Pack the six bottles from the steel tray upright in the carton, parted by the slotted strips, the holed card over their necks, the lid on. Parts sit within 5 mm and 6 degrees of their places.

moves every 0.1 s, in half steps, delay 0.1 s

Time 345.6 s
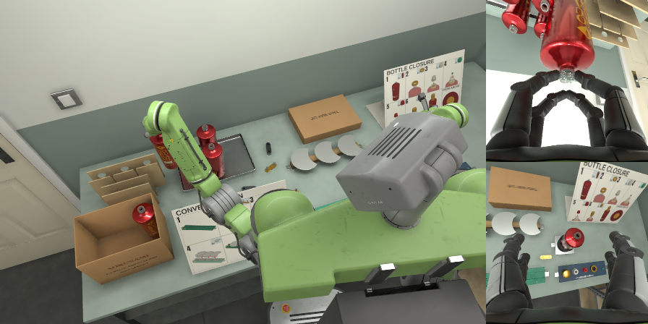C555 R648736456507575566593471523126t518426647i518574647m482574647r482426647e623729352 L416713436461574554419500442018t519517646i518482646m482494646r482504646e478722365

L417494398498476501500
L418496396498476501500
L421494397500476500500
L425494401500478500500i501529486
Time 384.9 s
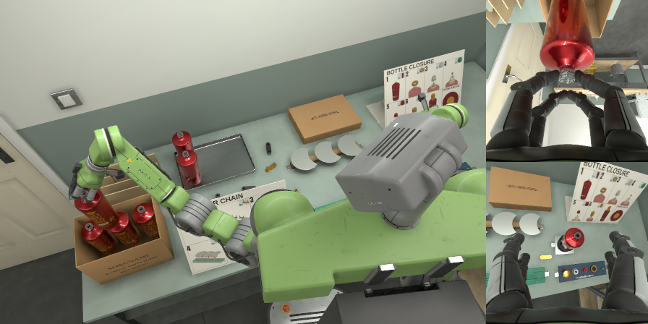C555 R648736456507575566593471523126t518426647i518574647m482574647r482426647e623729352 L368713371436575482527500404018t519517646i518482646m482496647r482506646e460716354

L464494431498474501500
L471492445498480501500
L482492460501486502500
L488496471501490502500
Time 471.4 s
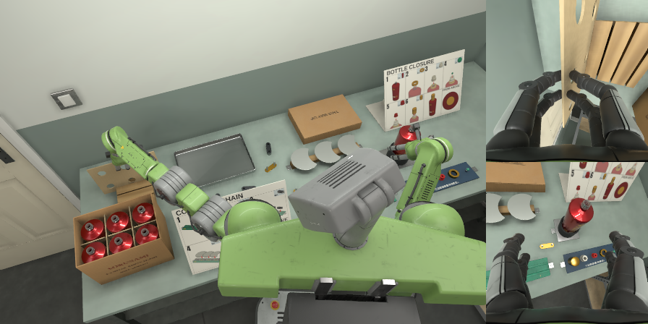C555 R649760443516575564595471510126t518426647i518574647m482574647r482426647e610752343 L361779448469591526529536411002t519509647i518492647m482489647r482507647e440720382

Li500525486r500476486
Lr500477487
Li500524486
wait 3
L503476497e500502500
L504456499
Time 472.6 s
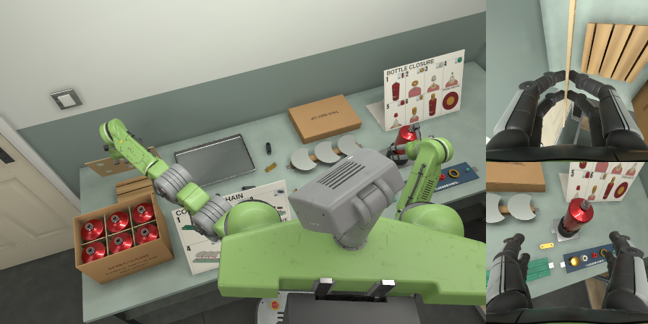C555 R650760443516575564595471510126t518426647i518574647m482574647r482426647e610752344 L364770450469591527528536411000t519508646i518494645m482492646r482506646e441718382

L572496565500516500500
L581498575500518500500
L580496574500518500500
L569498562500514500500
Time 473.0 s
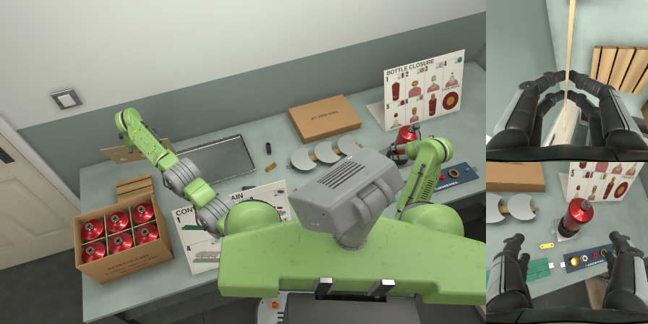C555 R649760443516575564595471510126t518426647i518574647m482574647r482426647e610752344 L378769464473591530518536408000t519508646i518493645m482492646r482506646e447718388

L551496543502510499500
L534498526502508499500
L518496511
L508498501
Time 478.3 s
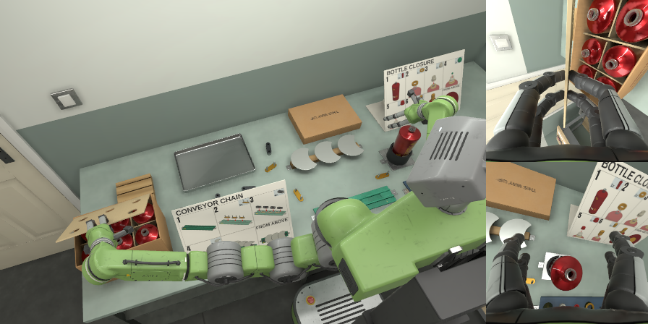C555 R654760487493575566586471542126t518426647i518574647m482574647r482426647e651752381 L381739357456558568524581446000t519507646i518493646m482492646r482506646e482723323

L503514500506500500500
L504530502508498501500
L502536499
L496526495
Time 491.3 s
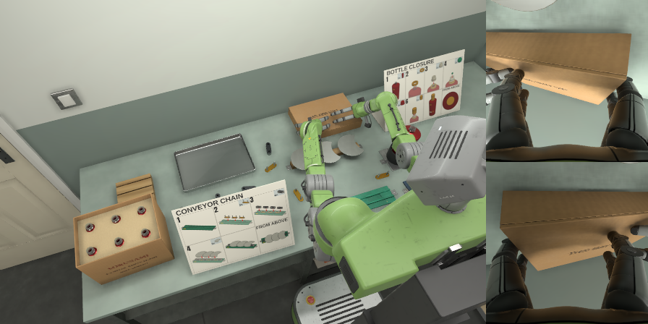C555 R612808533453577543415475453126t518424646i518571647m482571647r482424646e646753428 L570809518518567572404529497126t518576646i518426647m482426647r482576645e557754396

R501394446e503520463 L508392448r500493503
R502378429 L511378430t500493503
R503372424 L511370424t500493502r500493502
R501370431 L510366433
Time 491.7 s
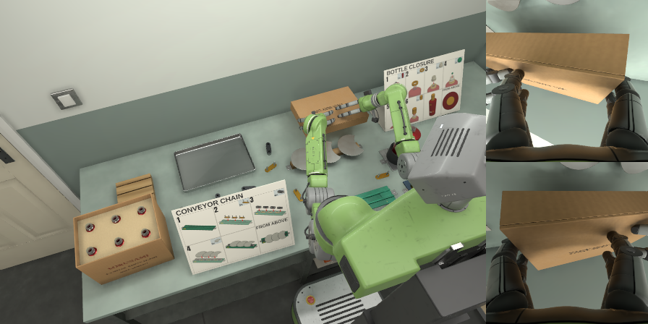C555 R613786522453576544415475453126t518424646i518570648m482570648r482424646e646758420 L571787507517567572404528497126t518575647i518426647m482426647r482575646e557759386

R499372450 L508370454
R498374470 L507372475r500494502
R497386487 L506384489
R495404494 L505400496
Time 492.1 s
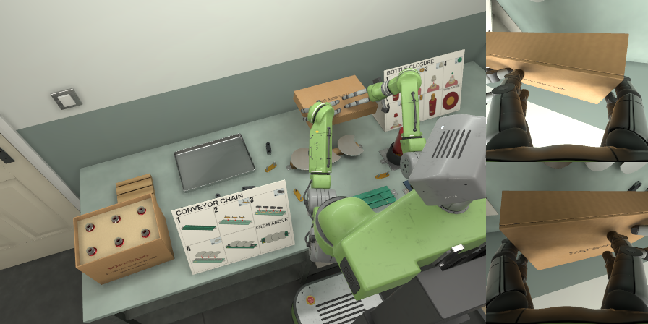C555 R614761513453576544415475453126t518424646i518570648m482570648r482424646e646753418 L572761498517567572404528497126t518574646i518426647m482426647r482574646e558755383

R495428497 L505428496
R496450495 L505450496
R495474494 L505472496
R495488494 L504486499502502499500
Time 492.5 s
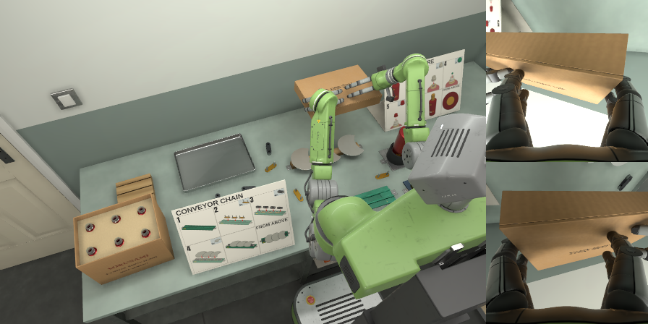C555 R614748513453577544415475453126t518424646i518570648m482570648r482424646e646744422 L572748498517567572404528497126t518574646i518426647m482426647r482574646e558748387

hold
Lr500495503
B500501501
Rr500505501 L505496496 B500507508
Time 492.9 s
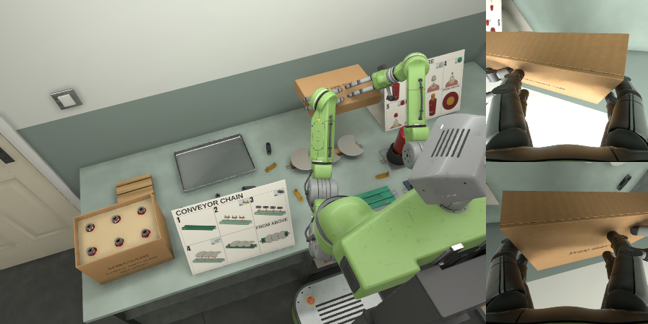C555 R614748513453577543415474453126t518424646i518570648m482570648r482424646e646743422 L572748498517567572404528497126t518574646i518426647m482426647r482574647e558747388

Lr500494502 B501519523
B501533540
B500546554
B499555564
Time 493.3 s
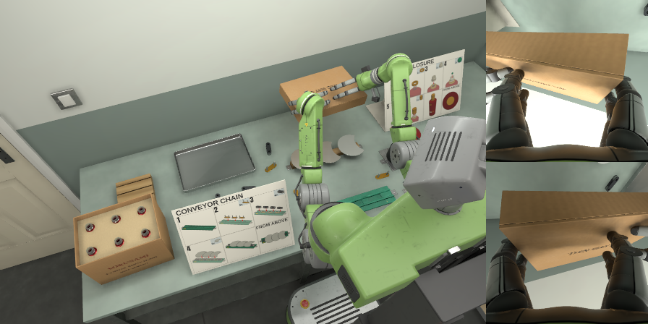C555 R592748511449577539420474447126t518424645i518570648m482570648r482423645e634743422 L551748492511567573404527489126t518574646i518426647m482426647r482574647e547747382

B499560571
Lt501494503 B499561573
B499559570
B500552562
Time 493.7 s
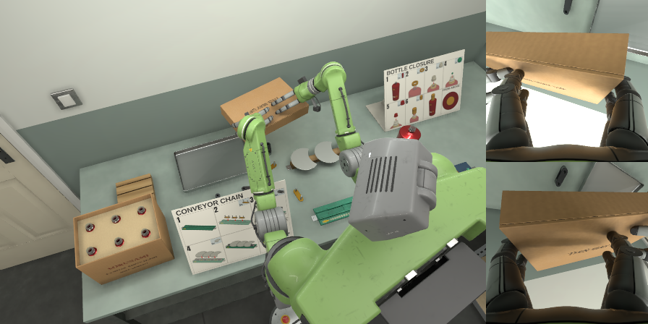C555 R536748496444577530430475433126t518424645i518570648m482570648r482423645e592743417 L500748471499567574408529472126t519574647i518426647m482426647r482574647e515747361

Lt500494502 B500542551
B500530536
B500516520
Lr500494502 B502508511
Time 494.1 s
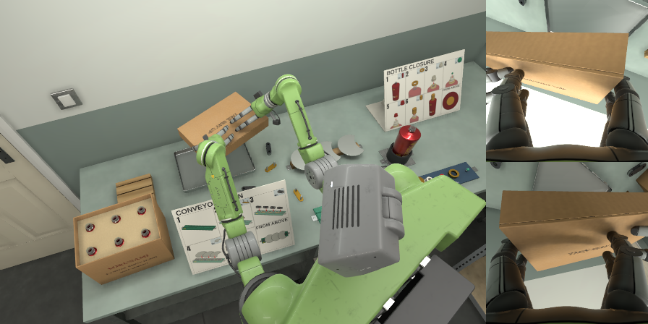C555 R492747475440577521441475423126t518424645i518570648m482570648r482423645e562743407 L460747445487567573414529459126t519574647i518426647m482426647r482574647e494747340

Lr500494501 B507512517
B513524532
Lt499494501 B518537548
L478502487 B522547560
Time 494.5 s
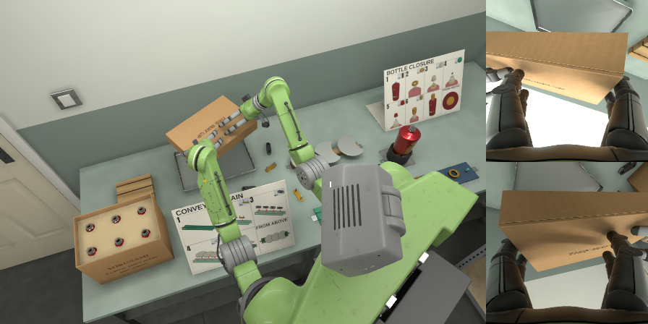C555 R478748471437576516447473419126t518424645i518570648m482570648r482423645e549743405 L448747438481567571416527452126t519574647i518426647m482426647r482573646e486747334

Lr500495502 B525553569
Lt500495502 B526556572
B525554571
Lr500495502 B522549564
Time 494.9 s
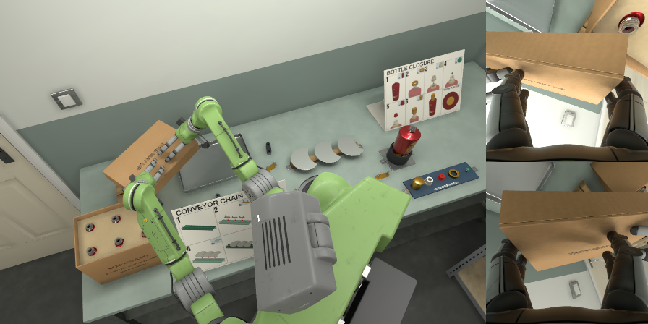C555 R419748440437577504464475410126t518424645i518570648m482570648r482423645e508743392 L396748402468567567428529437126t518574646i518426647m482426647r482574646e460747311

B518541555
B514530541
B509518525
hold
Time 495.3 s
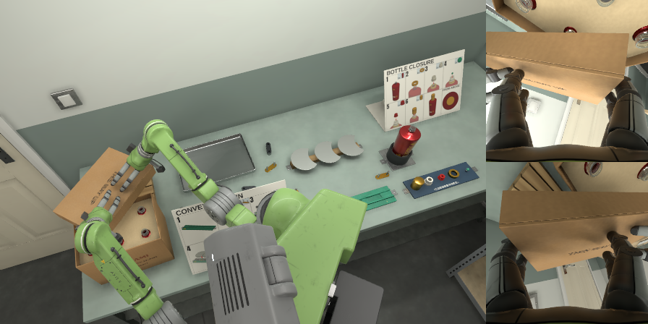C555 R386747411437577495477475406126t518424645i518570648m482570648r482423645e477743376 L368748371459567562437529428126t518574646i518426647m482426647r482574646e442747288

Rr500506503 Lr500494503
hold
hold
hold
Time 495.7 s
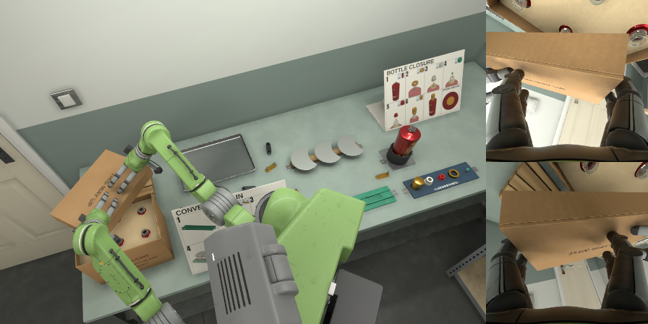C555 R386747412436577494478474406126t518424645i518570648m482570648r482423645e474743375 L369747371458567561438528427126t518574646i518426647m482426647r482574647e440747286

hold
hold
hold
hold
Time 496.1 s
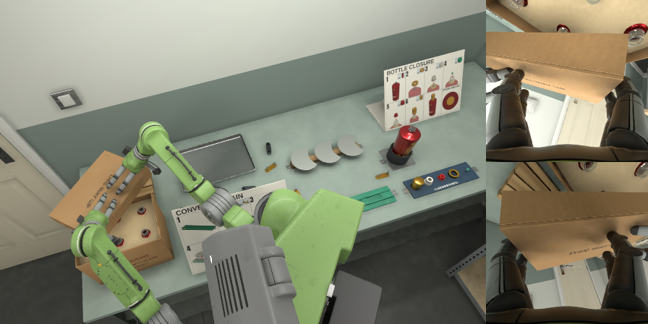C555 R384748411436577494478475406126t518424645i518570648m482570648r482423646e474743374 L367748370458567561438528427126t518574646i518426647m482426647r482574647e440747286

Lr500494502
hold
R501498486498502501500 L502498496502504499500
R504496478501506502500 L499498490503508500500
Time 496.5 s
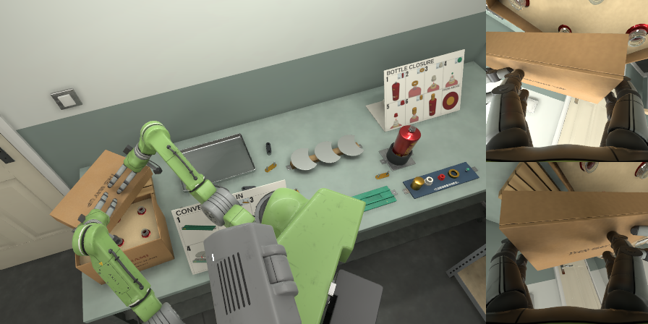C555 R385748412436577494478474406126t518424645i518570648m482570648r482423646e474743375 L368748371458567561438528427126t518574646i518426647m482426647r482574647e440747286

R511496464501514502500 L497498479503516500500
R516496449501520502500 L495498470506524500500
R523498432503526500500 L491500463506530500500
R527498418504532502500 L487500458506536500500
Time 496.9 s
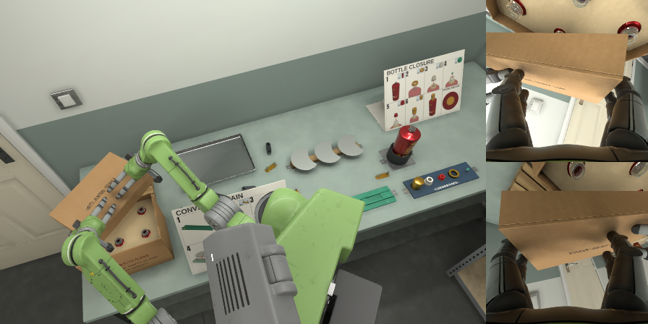C555 R388747405436576503467475409126t518424645i518570648m482570648r482424646e476747369 L366748366466566567430529435126t518574647i518426647m482426647r482574647e438748283

R526498411504536502500 L486500456506540500500r500494502
R525498410504536502500 L485500458507540499500t501494503
R522498409504536502500 L484502461507540499500r500494502
R521498411503538500500 L486502462506542500500r500493502
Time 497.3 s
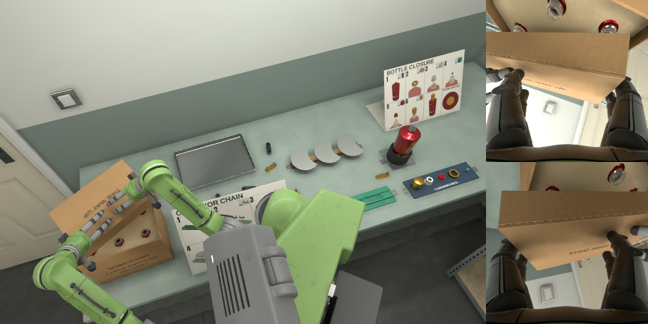C555 R394747389438575523444478420126t518423645i518570648m482570648r482423646e481754355 L363749357484564575415531456126t519575647i518426647m482426647r482575646e432747276

R518498411503538500500 L488502465507542502500t500492502
R516500412503536503500 L489500469507540502500
R511500421503532503500 L492500472506536500500r500493502
R509500434501528502500 L496498480504530499500
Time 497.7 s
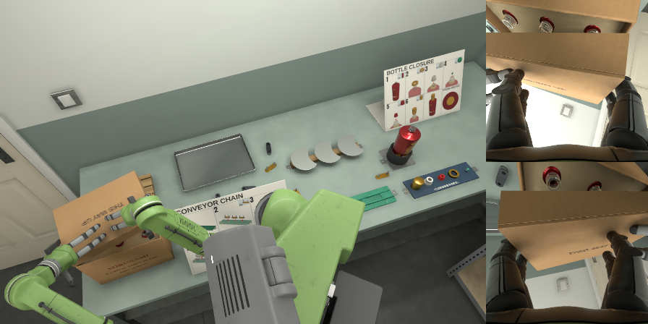C555 R398747372446574541425480437126t518423645i518570648m482570648r482423645e484757341 L360750350505561579406530482126t519575646i518426647m482426647r482575646e423743272

R505512451501520502500 L499512487504522499500
R502528466501512502500 L502528493503516500500r500493503
R500526482 L506526498
R501512492498502501500 L507510502502504499500t499492503r500492503
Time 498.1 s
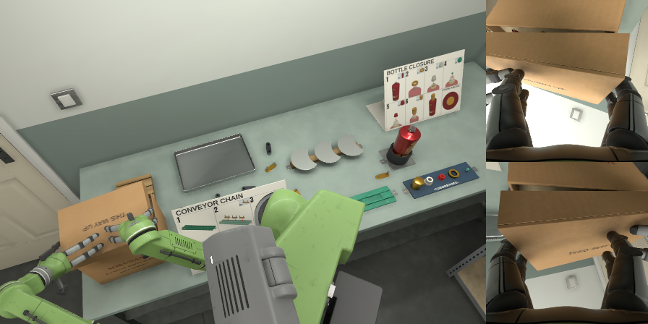C555 R399751364452573549417481447126t518423645i518570648m482570648r482423645e485758335 L358754347515560579405530496126t519575646i518426647m482426647r482575646e418739271

Lr500492503
Lr500492503
hold
Lr500492503
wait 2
R498510501498498501500 L507508505
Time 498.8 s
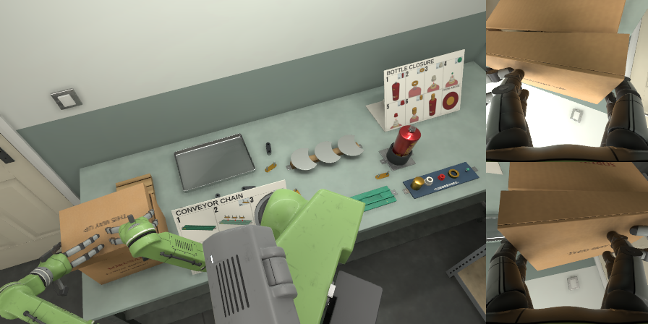C555 R399752363453573549417481448126t518423645i518570648m482570648r482423645e485759334 L358754347516559579405531496126t518574647i518426647m482426647r482574646e418739270

R497522503497496500500 L507518505499500498500t500492503
R498526504 L508524506
R501520507 L509520508
R504512510 L512512511
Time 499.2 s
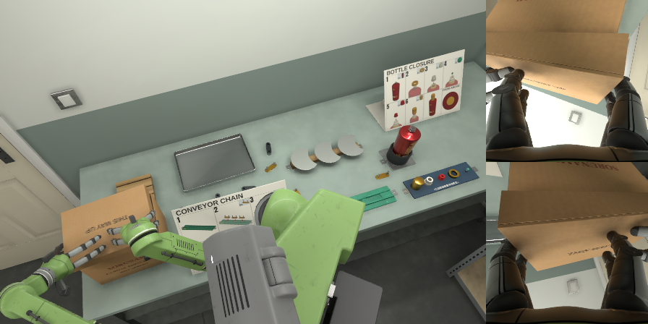C555 R399755364453574548417481447126t518423645i518570648m482570648r482423645e487760335 L358757347515560578405531495126t518574647i518426647m482426647r482574647e418741271

R506506513 L514504517t500493502
R507504515497500503500 L516500518
R506504513 L514500519500502500500
R505506512494498502500 L513500518497502500500
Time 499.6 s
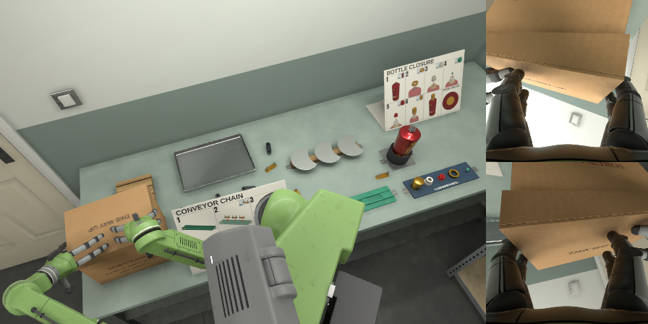C555 R400758367452574547417480447126t519424646i518570648m482570648r482424646e489762336 L359760349515560578405531495126t518575646i518426647m482426647r482574646e419742272

R505510509491498502500e498506507 L514502517493502501500t500492503
R504512507491500502500e498506507 L514506517489504502500
R504510507491500502500e500504506 L513506515489504502500
R504510507491498502500e502500506 L511506509492502499500t500490504r500490504
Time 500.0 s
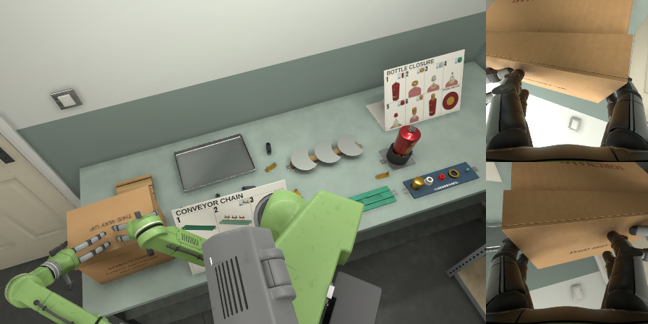C555 R400760368451576543417476449126t519425646i518571648m482570648r482425646e489763337 L360761352514566574405529493126t519576646i518426647m482426647r482576646e419741274

R502512506493498501500e502502506 L510510505496502498500
R499510498i500498501e500504503 L508512501r500489504
R496512493e497508500 L509516498t500490503e497500500
R498518491e496504498 L509524498t500490503e500508500
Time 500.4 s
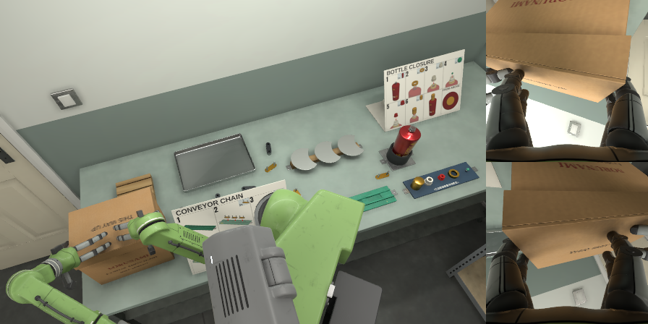C555 R400763369451577540418474450126t519425646i518570648m482570648r482425646e491763338 L360763352514568572404528492126t518575646i518426647m482426647r482575646e419740275

R498522494e507512499 L508526501r500489504e500504500
R500528497i500501500r500505502 L507526502
R502526499 L507524502
R504524499 L504522502r500490503
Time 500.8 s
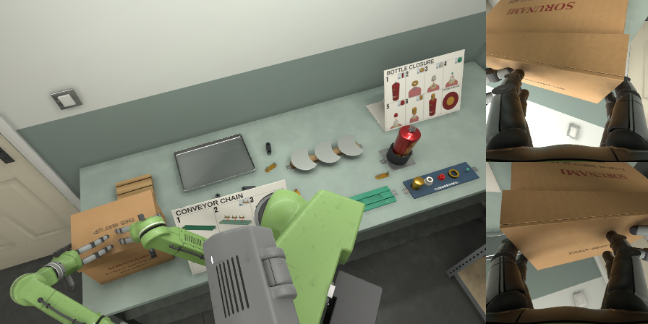C555 R400768368451577540418474450126t519424646i518570648m482570648r482424646e492766338 L359768351514568572404528492126t518574647i518426647m482426647r482574647e419741274

R507518502 L503516500t501491503
L503508500
R503502500498500501500 Lt501494502r500493502
Ri500497500 Lr500494502
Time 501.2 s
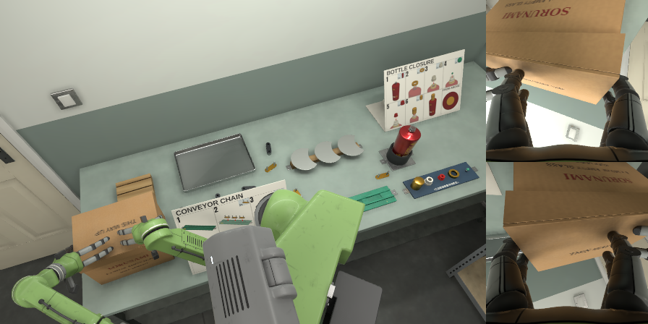C555 R401771368451577540418474449126t518426646i518571648m482570648r482425646e494767338 L359770351514568572404529492126t519571648i518426647m482426647r482571648e419742274

Ri500499500 Lt500496502r500495502
R503498500t500502501r500503501 L506498500t500496501r500496501
R510486502t500501500r500501500 L500486497t500497501
R518470503t500499500i500501500m500501500r500499500 L493470492r500497501
R524450495r500499500 L491448481t500499500
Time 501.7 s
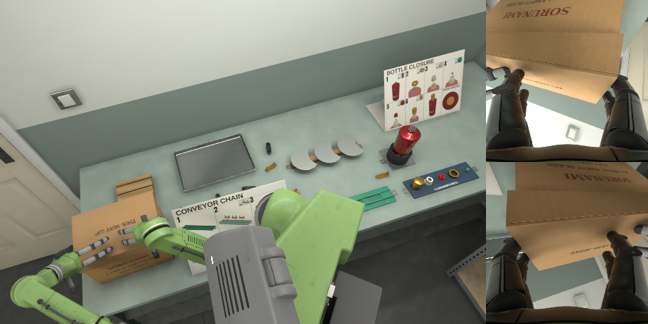C555 R402769368451577540418474449126t518427647i518570648m482570648r482426647e495767338 L358769351515568572405529492126t519570648i518426647m482426647r482570648e419742274

R531436481t500499500i500502500m500502500 L495434467t500502499r500502500
R535432461i500502499m500502499r500501500 L501430449t500504499r500505499
R542436445t500501500m500502499 L509436431t500504499r500505499e496492471
R546446428i500501499e509478479 L516446415r500503499e504500462
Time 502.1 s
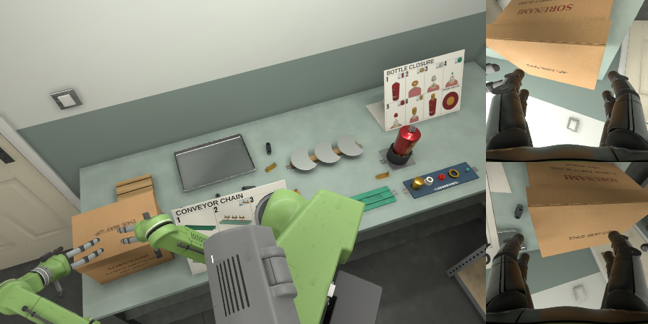C555 R408757363450577540418473449126t518425646i518573647m482572647r482426647e495763337 L357756343515568572405529492126t519572648i518426647m482426647r482572648e417736271

R550454417e501492486 L518454405r500501499e510494454
R550460414 L520460404
R547462420i500501500m500501500 L519464409
R538472438 L518470429
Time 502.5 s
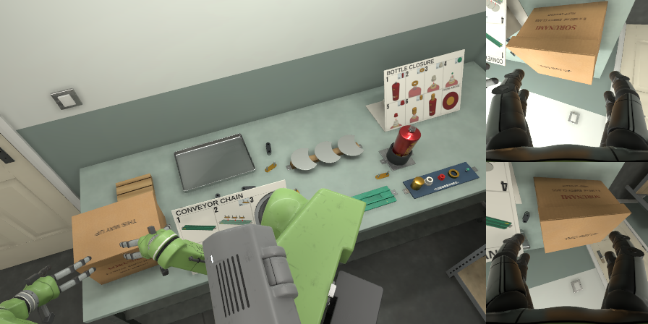C555 R418747346450577540418473449126t518426646i518573647m482573647r482426647e497759332 L360747324514567573405529492126t519574647i518426647m482426647r482574647e420736262

R527480458 L513478451
R514490480 L506490476
L502498493
hold
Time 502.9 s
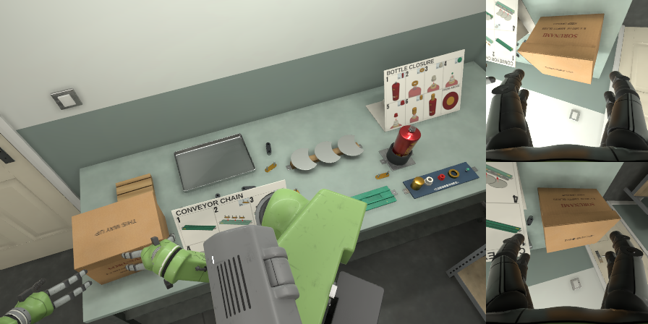C555 R423743339450577540418473449126t518426646i518574647m482574647r482426647e501754329 L362743315514567573405529492126t519574647i518426647m482426647r482574647e421734257

R503500500
hold
hold
hold
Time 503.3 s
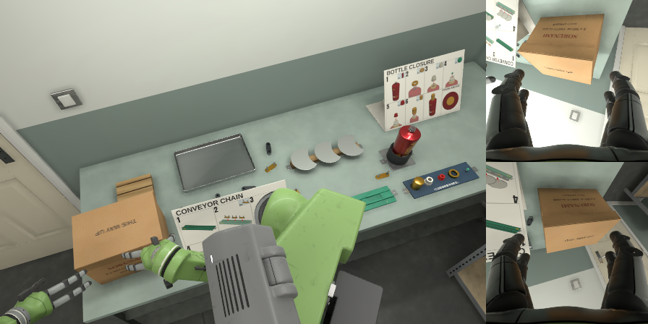C555 R423744339451577540418473449126t518426646i518574647m482574647r482426647e501754329 L362743315515568572405529493126t519574647i518426647m482426647r482574647e421734257

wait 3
R501500502 L504498502
R503502503
L504500502
hold
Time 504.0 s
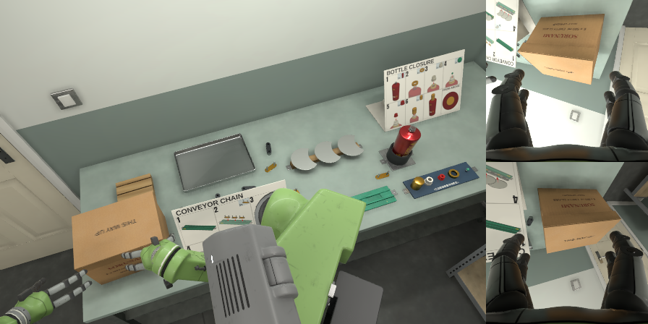C555 R422744339451577540418473449126t518426646i518574647m482574647r482426647e501754329 L362743315515568572405529493126t519574647i518426647m482426647r482574647e421734257

hold
hold
hold
R503498500
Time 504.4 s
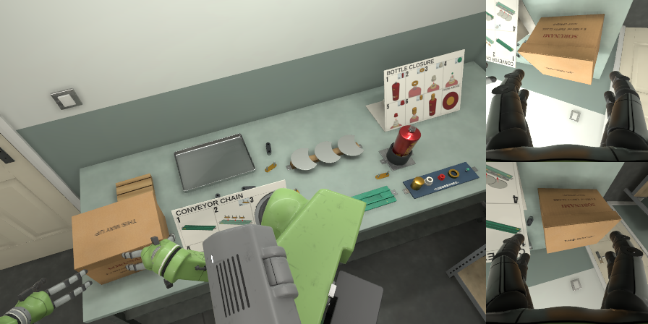C555 R423744339451577540418473449126t518426646i518574647m482574647r482426647e501754329 L362744315515568572405529493126t519574647i518426647m482426647r482574647e421734257

hold
hold
hold
hold
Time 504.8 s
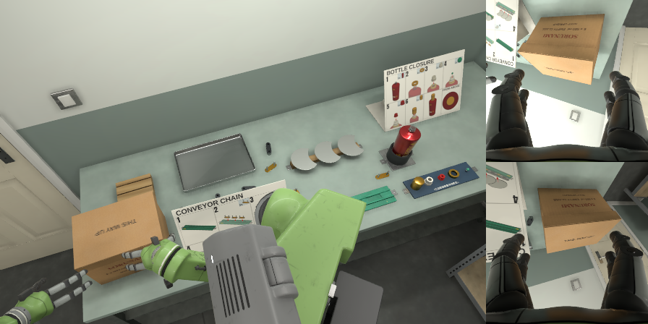C555 R423744339451577540418473449126t518426646i518574647m482574647r482426647e501754329 L362744315515568572405529493126t519574647i518426647m482426647r482574647e421734257

done
